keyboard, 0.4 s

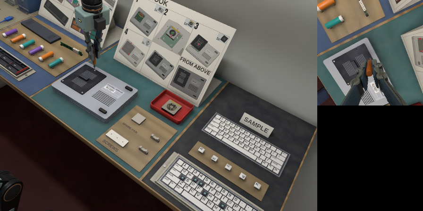R -177 628 824, -5 100 3, 73 2 68, 11. Base. Camera 739, 7 73 68, 100 -9 0

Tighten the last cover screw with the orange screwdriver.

> a2 s1 e51 x5
